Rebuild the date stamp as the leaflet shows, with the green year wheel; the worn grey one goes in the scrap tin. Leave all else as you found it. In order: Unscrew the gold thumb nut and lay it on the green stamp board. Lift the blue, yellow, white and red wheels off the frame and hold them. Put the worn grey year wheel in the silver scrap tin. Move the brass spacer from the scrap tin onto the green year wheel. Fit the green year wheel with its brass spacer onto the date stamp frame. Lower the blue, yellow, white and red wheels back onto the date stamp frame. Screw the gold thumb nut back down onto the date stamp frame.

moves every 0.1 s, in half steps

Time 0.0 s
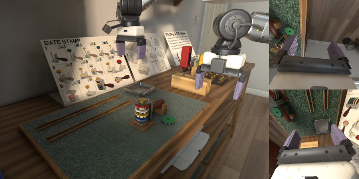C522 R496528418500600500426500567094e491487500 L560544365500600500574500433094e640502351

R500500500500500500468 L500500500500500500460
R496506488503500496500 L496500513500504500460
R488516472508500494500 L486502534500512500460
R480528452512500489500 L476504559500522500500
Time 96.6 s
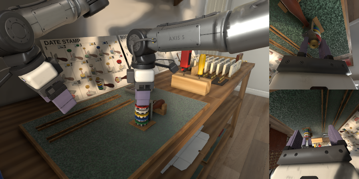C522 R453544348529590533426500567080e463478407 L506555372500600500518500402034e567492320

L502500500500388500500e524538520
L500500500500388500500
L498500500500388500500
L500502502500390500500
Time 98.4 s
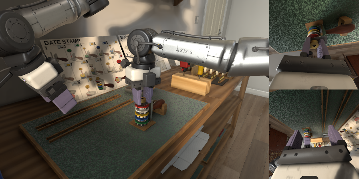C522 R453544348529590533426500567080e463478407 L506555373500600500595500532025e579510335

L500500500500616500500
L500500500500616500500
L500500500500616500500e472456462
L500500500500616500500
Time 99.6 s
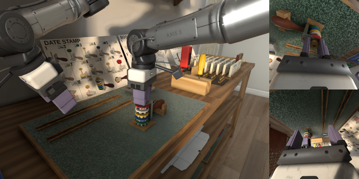C522 R453544348529590533426500567080e463478407 L506556373500600500443500418025e562485318

L500500500500616500500
L500500500498616500500
L500500500500616500500e472460498
L500500498500618500500
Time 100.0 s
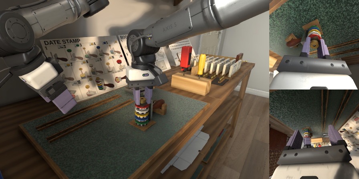C522 R453544348529590533426500567080e463478407 L506556373500600500401500487025e557477317

L500500498500618500500
L500500498500616500500
L500500498500616500500e476464504
L500500500500618500500
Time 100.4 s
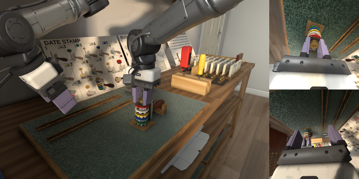C522 R453544348529590533426500567080e463478407 L506556373500600500424500565025e552470318

L500500500500618500500
L500500500500610502510
L500500500500578502509
L498500500500540500500
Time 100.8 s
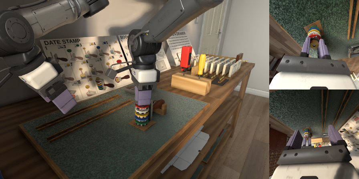C522 R453544348529590533426500567080e463478407 L506556373500600500480500598025e548464319

L498500500500516500500
hold
hold
hold
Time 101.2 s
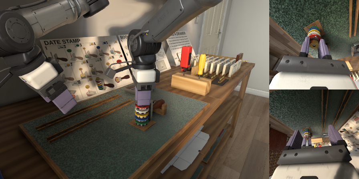C522 R453544348529590533426500567080e463478407 L506556373500600500484500599033e548464319

hold
hold
hold
L500500500500456500500e504504498
L500500500500412500500
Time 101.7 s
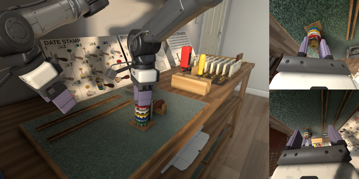C522 R453544348529590533426500567080e463478407 L506556373500600500465500593034e548464319

L502500500500392500500
L502500500500392500500
L500500500500390500500e518526494
L500500500500392500500
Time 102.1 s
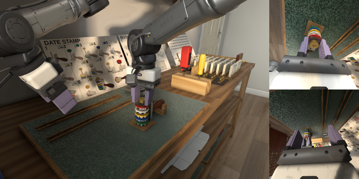C522 R453544348529590533426500567080e463478407 L506556373500600500409500542034e552470317

L500500500500392500500
L502502500500390500500
L500502500500390500500
L500500500500392500500e522532502
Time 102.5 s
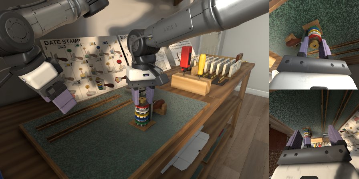C522 R453544348529590533426500567080e463478407 L506556373500600500406500466034e557477317

L500500500500392500500
L500500500500390500500
L500502500500390500500e524536506
L500500500500392500500
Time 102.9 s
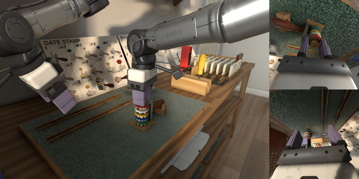C522 R454544348529590533426500567080e463478407 L506556373500600500457500410034e562485318

L500500500500392500500
L500500500500390500500
L500502500500390500500e524536514
L500500500500392500500
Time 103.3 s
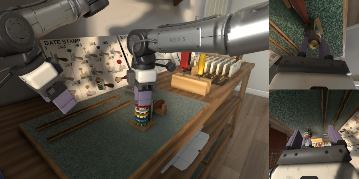C522 R453544348529590533426500567080e463478407 L506556373500600500533500406034e567493321

L500500500500392500500
L500500502500392500500
L500502502500390500500e524536526
L500500500500390500500
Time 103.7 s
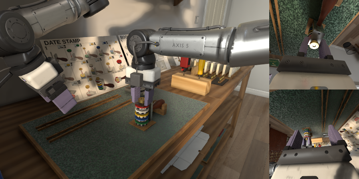C522 R453544348529590533426500567080e463478407 L506556373500600500590500457034e572501326

L500500500500392500500
L500500502500398500484e522534532
L500500502498430500500
L500500498498468500500
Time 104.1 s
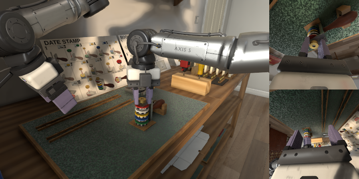C522 R453544348529590533426500567080e463478407 L506556373500600500599500515026e576507331

L500500498
hold
L500500500500500500500
L500500500500500500492
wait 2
L500502500500544500500
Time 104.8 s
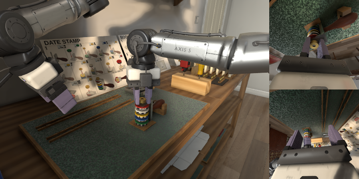C522 R453544348529590533426500567080e463478407 L506556373500600500599500517025e577507332

L500502500500588500500
L500502498500608500500e476462464
L500502500500608500500
L500502500500610500500
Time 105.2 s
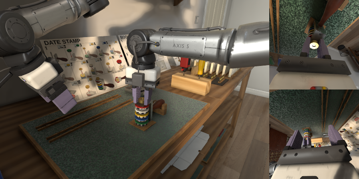C522 R453544348529590533426500567080e463478407 L506556373500600500587500451025e572501326

L500500500500612500500e472458472
L500500500500612500500
L500502500500610500500
L500502500500608500500
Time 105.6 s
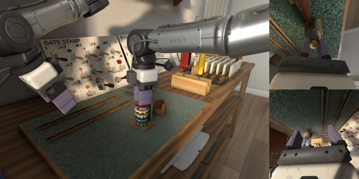C522 R453544348529590533426500567080e463478407 L506556373500600500526500404025e567493321

L498502500500610500500e472458484
L498502500500610500500
L500502500500610500500
L500502500500610500500
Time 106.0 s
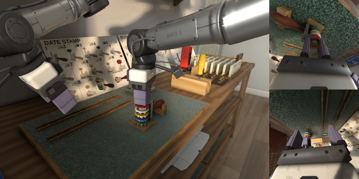C522 R453544348529590533426500567080e463478407 L506556372500600500451500413025e562485318

L500500502500610500500e472460494
L500500502500608500500
L500502502500610500500
L500502502500610500500
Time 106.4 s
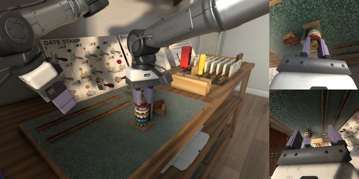C522 R453544348529590533426500567080e463478407 L506556372500600500404500473025e557477317

L500502502500610500500
L500502502500610500500e476464504
L500502502500610500500
L500502502500610500500
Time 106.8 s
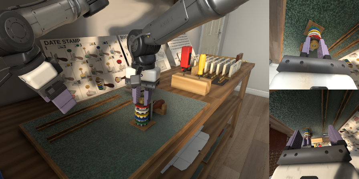C522 R453544347529590533426500567080e463478407 L506556372500600500413500549025e552470318

L502502502500610500500
L502502502500610500500
L502500502500610500500e478468510
L500500500500612500500e488482504
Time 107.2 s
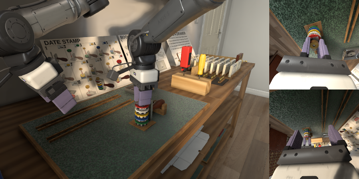C522 R453544348529590533426500567080e463478407 L506556373500600500473500596024e548464319

L498500500500604500521e498496500
L500500498500570500500
L500500500500534500500
hold
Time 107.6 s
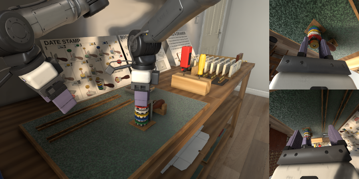C522 R453544348529590533426500567080e463478407 L506556373500600500524500597038e547463319

hold
L500500502
hold
L500500500500500500500
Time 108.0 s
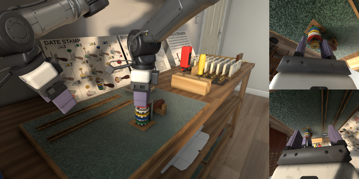C522 R453544348529590533426500567080e463478407 L506556373500600500525500597045e547463319

hold
hold
L500480498500500500535
L500456500
L498430500
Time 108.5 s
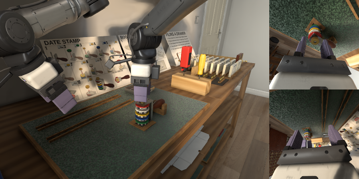C522 R453544348529590533426500567080e463478407 L506550373500600500525500597045e547460318

L498414500
L500410498
L502418498
L500438500
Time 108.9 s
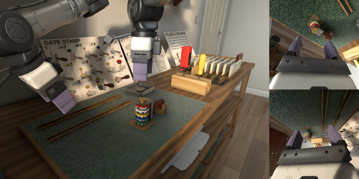C522 R453544348529590533426500567080e463478407 L506532372500600500525500597073e547449313

L500458502
L500480502
L500494500
hold
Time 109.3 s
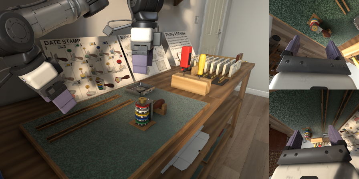C522 R453544348529590533426500567080e463478407 L506528373500600500525500597080e547445313

hold
L500500500
hold
hold
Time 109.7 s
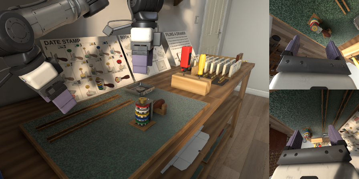C522 R453544348529590533426500567080e463478407 L506528373500600500525500597080e547445313

hold
hold
hold
hold
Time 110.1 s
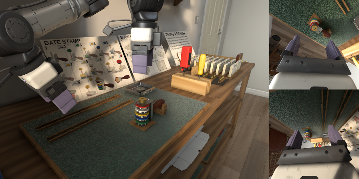C522 R453544348529590533426500567080e463478407 L506528373500600500525500597080e547445313

done
